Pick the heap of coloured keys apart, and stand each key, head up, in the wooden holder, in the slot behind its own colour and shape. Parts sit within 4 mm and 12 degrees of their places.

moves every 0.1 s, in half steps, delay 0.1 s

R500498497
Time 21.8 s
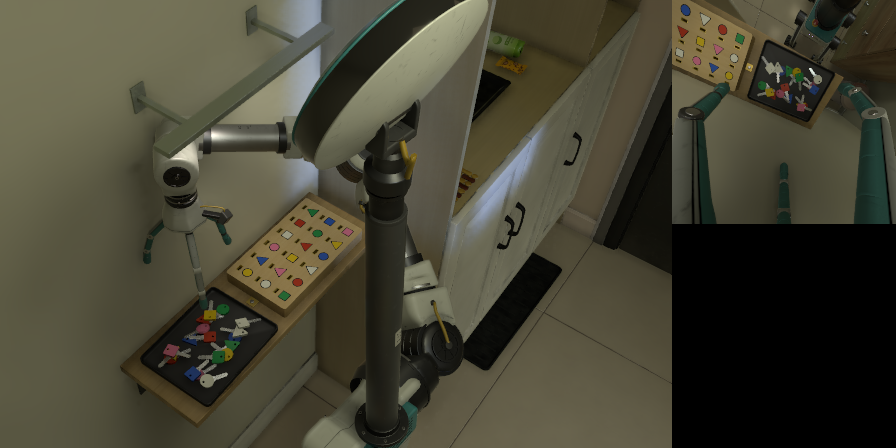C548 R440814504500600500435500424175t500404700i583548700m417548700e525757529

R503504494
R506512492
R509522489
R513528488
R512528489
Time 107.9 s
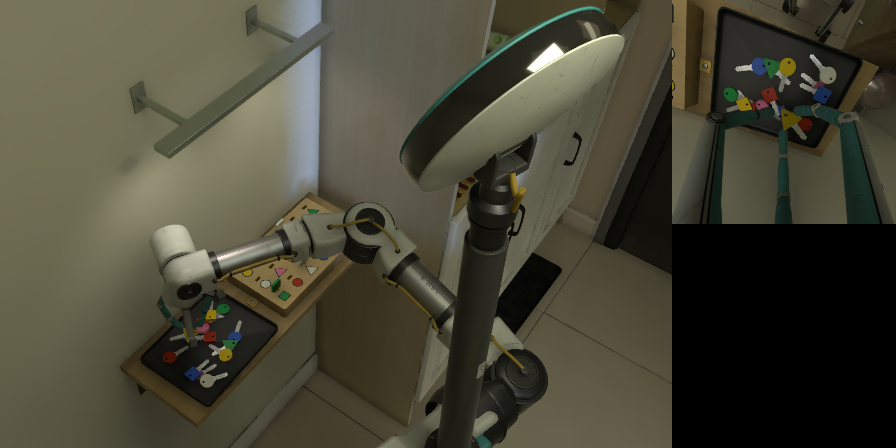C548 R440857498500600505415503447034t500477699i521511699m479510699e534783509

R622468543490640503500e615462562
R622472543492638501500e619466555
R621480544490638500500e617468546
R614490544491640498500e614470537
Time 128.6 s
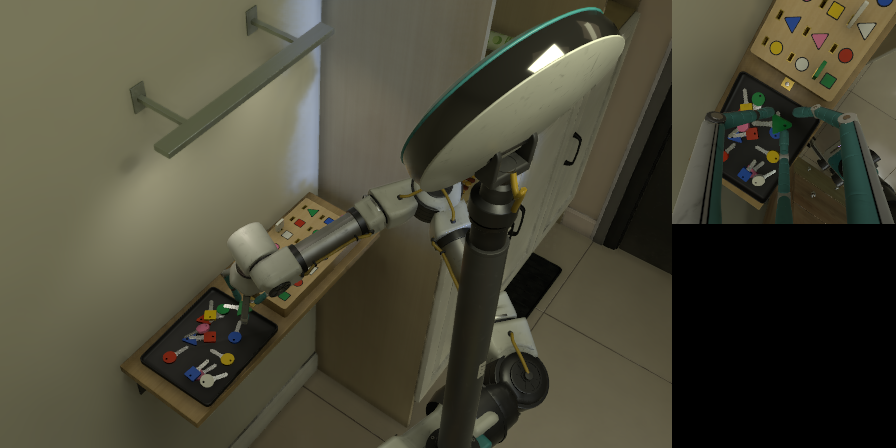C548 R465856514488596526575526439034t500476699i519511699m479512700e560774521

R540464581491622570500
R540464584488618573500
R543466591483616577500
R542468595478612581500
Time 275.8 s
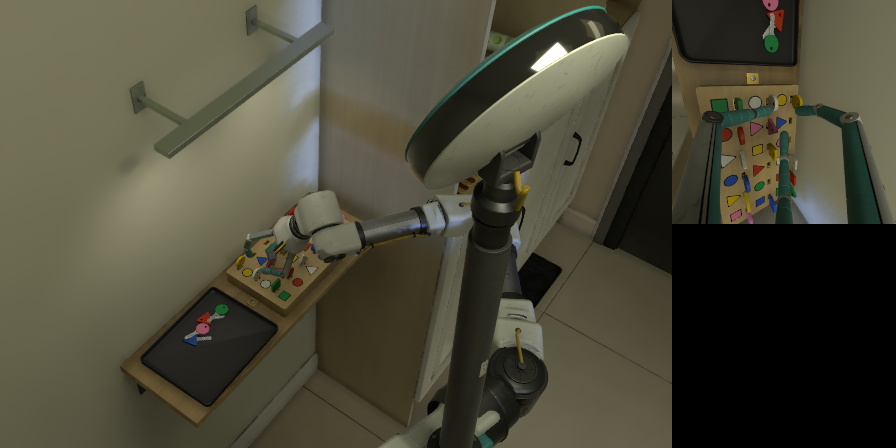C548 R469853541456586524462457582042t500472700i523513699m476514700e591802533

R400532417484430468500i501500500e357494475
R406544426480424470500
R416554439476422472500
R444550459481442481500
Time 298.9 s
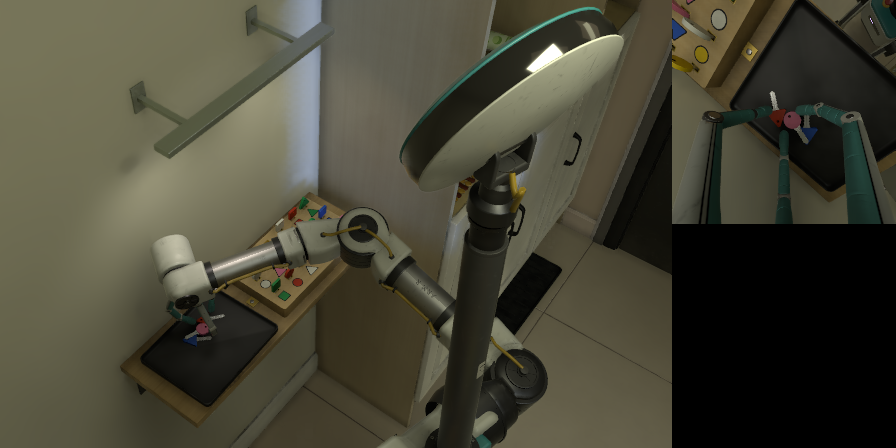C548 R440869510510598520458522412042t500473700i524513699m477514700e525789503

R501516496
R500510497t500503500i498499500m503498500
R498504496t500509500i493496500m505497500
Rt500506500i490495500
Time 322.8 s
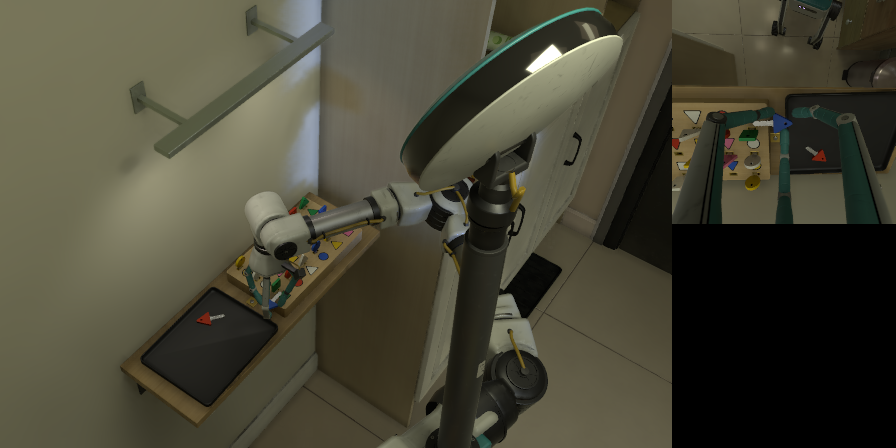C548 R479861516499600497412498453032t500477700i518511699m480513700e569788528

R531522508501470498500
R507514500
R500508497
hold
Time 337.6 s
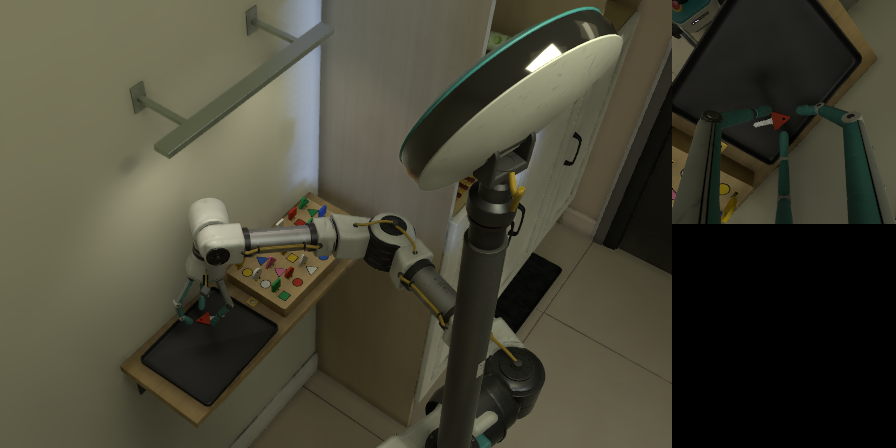C548 R438868513486599490410492542044t500471700i524514699m476514700e540809518

hold
hold
R499504494507500490500
R496508492513500482500
R494516491514500481500
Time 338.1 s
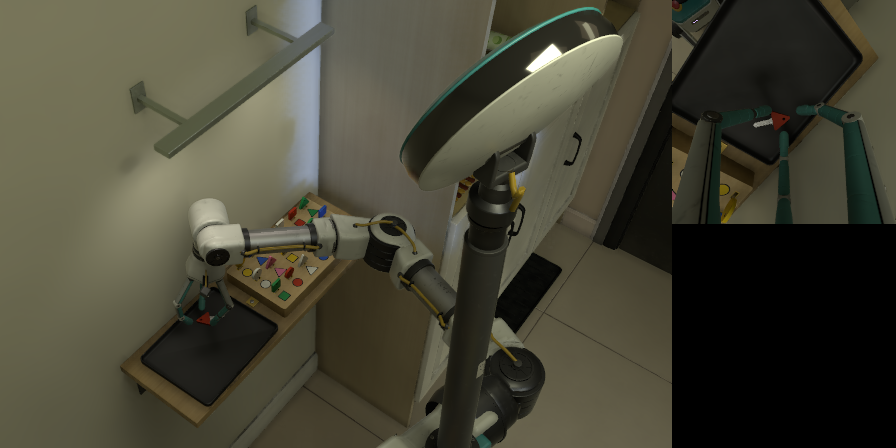C548 R439869513487599491410492542044t500471700i524514699m476514700e539809518

R496520492511500485500
R500518497
R501514498t500503500i498499500m502499500
R503506500t500509500i493496500m507496500
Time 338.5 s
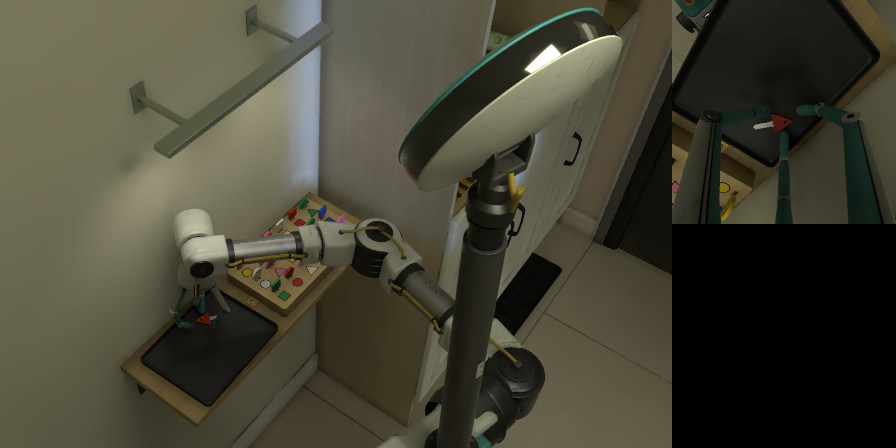C548 R438872512496600497409498541044t500471700i524514699m476514700e533808513

Rt500501500i499499500m502499500
Rt500501500i498499500m503498500
Rt500502499i498499500m503497499
hold
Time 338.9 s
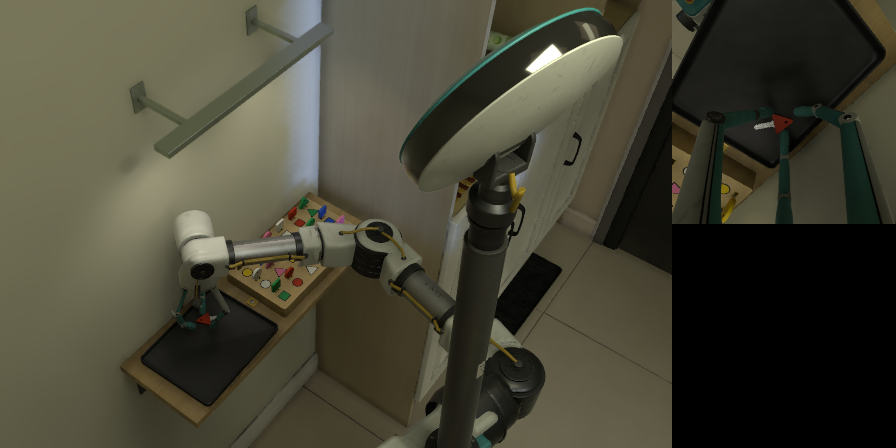C548 R439873513497600498409498541037t500475700i521512699m479513700e533808514

hold
R500496497
R500492497
R500484497
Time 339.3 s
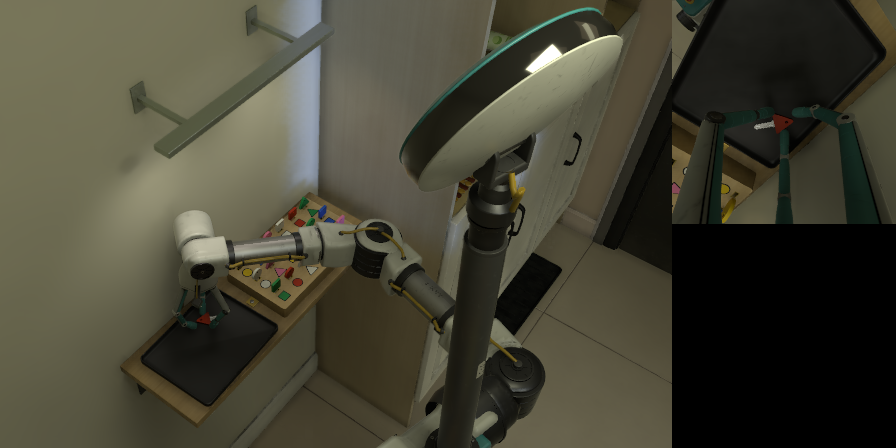C548 R439873513497600497409498541033t500476699i518511699m479513699e533808513

R501474496e497482498
R501468496
R501466496
R500470497
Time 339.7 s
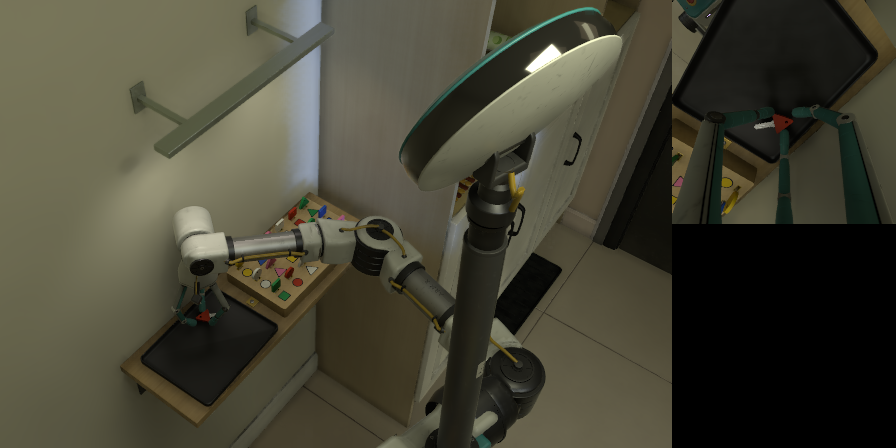C548 R439869513497600497409498541033t500476699i518511699m479513699e533806513

R500476497
R500484497
hold
hold
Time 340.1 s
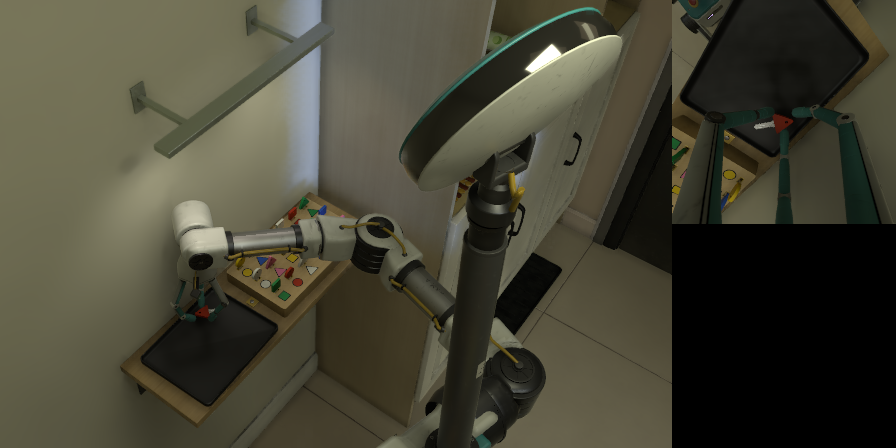C548 R439865513497600497409498541033t500476699i518511699m479513699e533804513

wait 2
R514488498500490500500
R531476498500478500500
R560462502500458500500
R587452507501440498500
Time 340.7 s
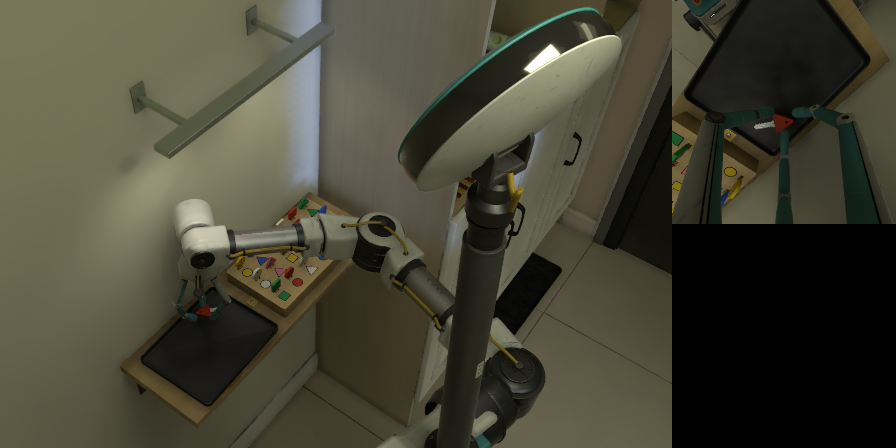C548 R441863513497600497406498534033t500476699i518511699m479513699e537803516

R605450510501430498500e585482550
R615452510501428498500e595484550
R620462509500428497500e602492547
R622472510500428497500e601492542
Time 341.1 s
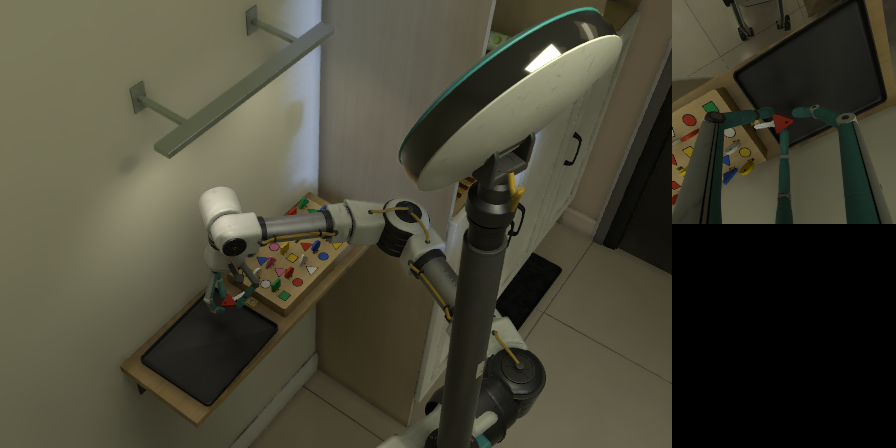C548 R456856514498600497400498501033t500476699i518511699m479513699e549801523

R622490510500422497500e607484536
R616512508498420499500e604494531
R592544506498432499500e588518525
R565568503497448498500e561538518
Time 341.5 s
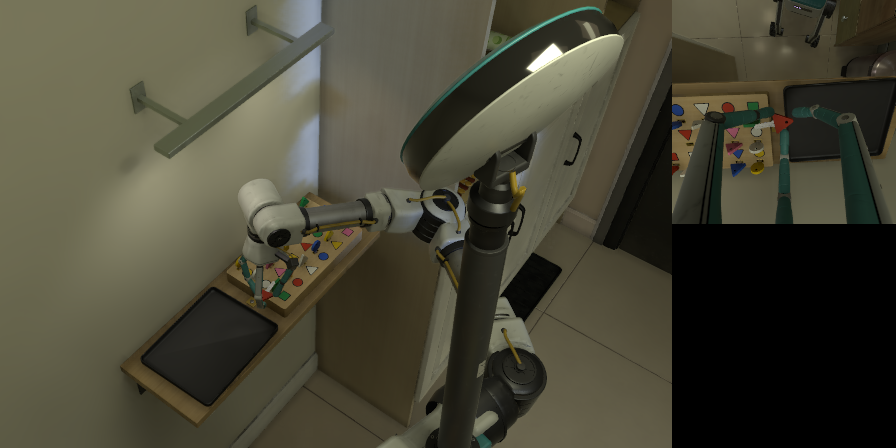C548 R477854517499600497410498457033t500476699i518511699m479513699e567799530

R533564502
R514542498500486497500
R504520495
hold
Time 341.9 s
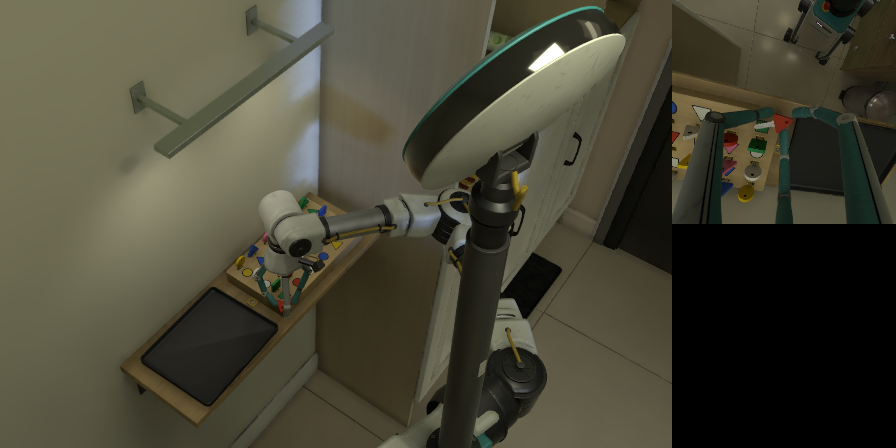C548 R486864517501600495422498438033t500476699i518511699m479513699e575804532

hold
R498500499t500501500m502498500
Rm501499500
R498502496503500502500t500499500m499500500
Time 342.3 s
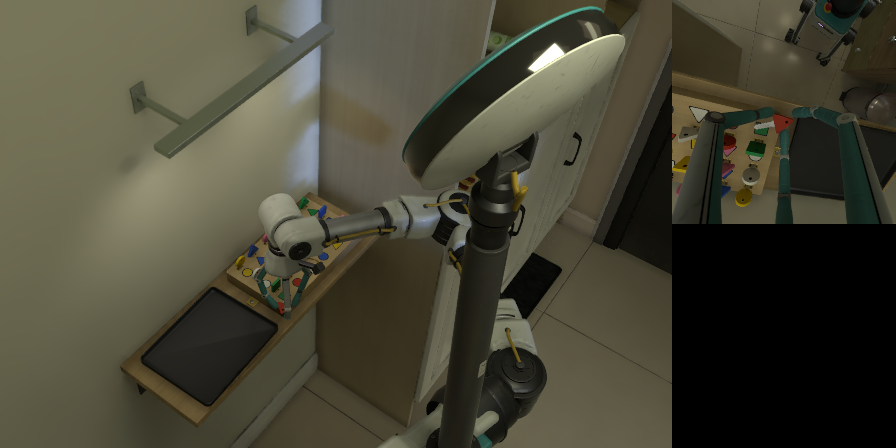C548 R486865517502600496422499437033t500476699i518511699m479513699e575804532

R500502490518500503500t500499500i501501500m498501500
R502504487535500506500t500498500i502501500m498501500
R503506482551500508500t500498500i503502500m498501500
R503508480560500509500i504502500m499500500
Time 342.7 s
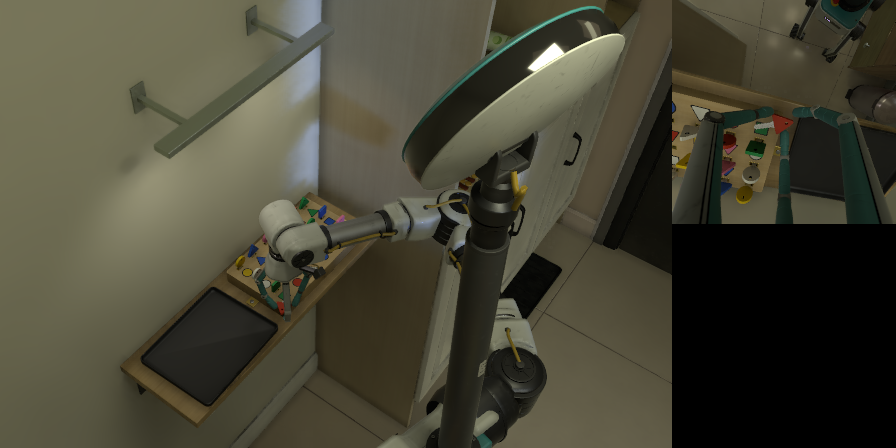C548 R486866517500600504422503437036t500475699i519511699m478514700e575804532

R503510480562500511500
R500510480562500511500e463480490
R500510483557500510500e462460487
R501508486548500508500e456452482
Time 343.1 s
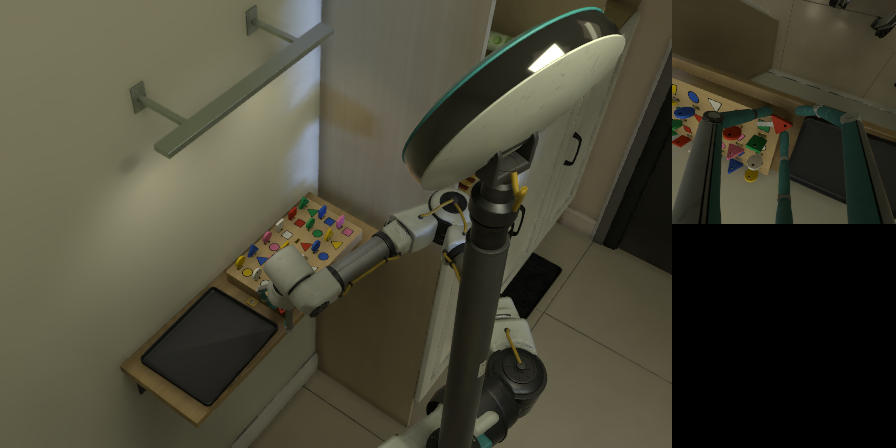C548 R486868517494590542421522443041t500473699i523513699m477514700e569800530

R501506488532500506500e471456486
R502504494e489466492
hold
hold
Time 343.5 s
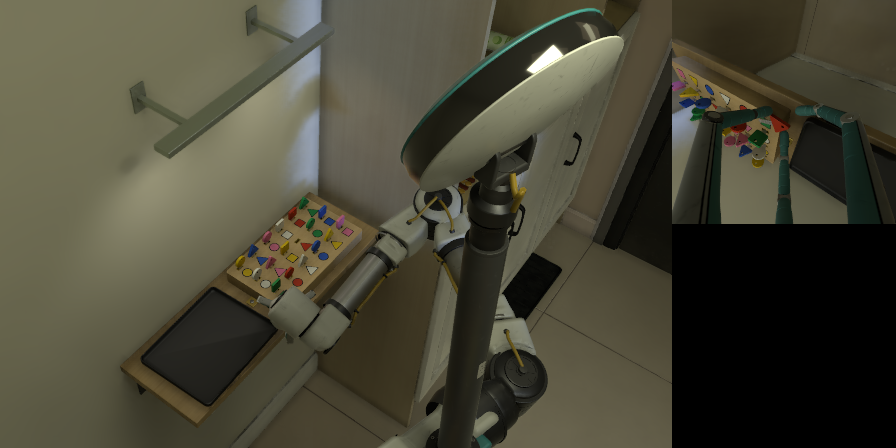C548 R486868516491581558420529447041t500473699i523513699m477514700e564794528

hold
hold
hold
hold
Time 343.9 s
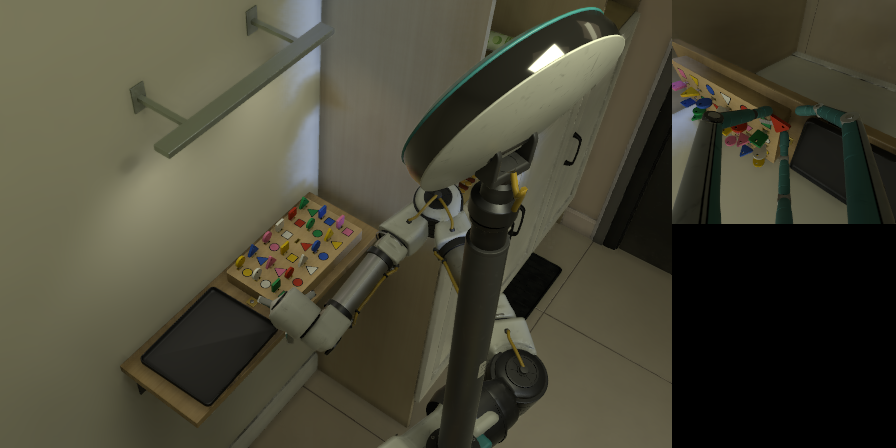C548 R486868517491581558420529447041t500473699i523513699m477514700e565793528

R500498497501502498500
R498498496501504498500
hold
R498498496500504500500t500503500i498499500m502498500
R500498497t500505500i496498500m504497500
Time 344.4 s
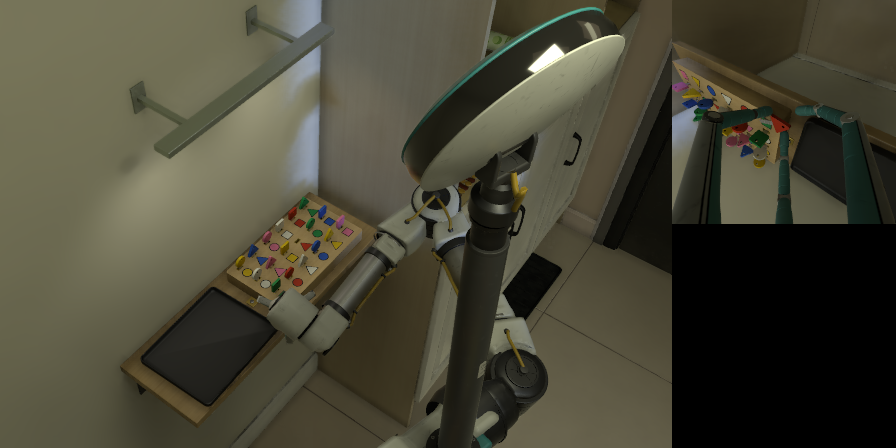C548 R486868517492581559420530449041t500473699i523513699m477514700e563793528

Rt500505500m504497500
Rt500499500i496498500m500499500
Rt500499500i496498501
hold
Rt500503499i500500499m504498499
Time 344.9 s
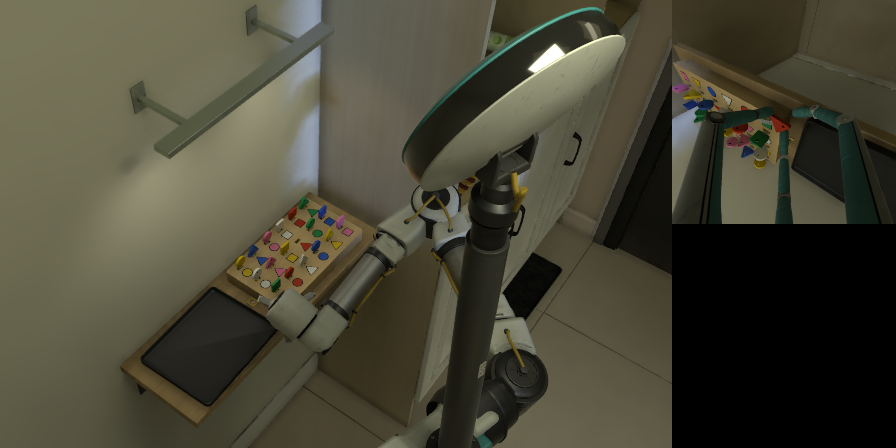C548 R486868517493581559419529449034t500475700i518510699m478513700e563793528

hold
Rt500504499i500500499
R500494497t500503500m503497499
R500486500499500502500
R501458508499510512500
